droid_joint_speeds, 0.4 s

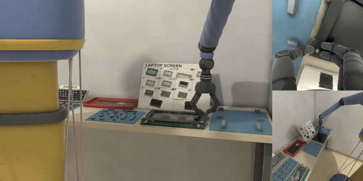R joints 56 83 -94 83 -51 0 6, 489 -831 19, 0 0 -100, 9 100 0, 18, tips 0 -21 159, 15 19 160, -15 19 161. Torso joints 915. Base. Camera -1107 -268 442, 98 -12 -18, -12 -99 0

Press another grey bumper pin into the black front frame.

[-0.02, -0.02, 0.00, -0.03, 0.02, 0.01, 0.00, 0.88, 0.000, 0.000, 0.000, 0.000, 0.000, 0.000, 0.000, 0.000, 0.000, 0.000, 0.000, 0.000, 0.000]
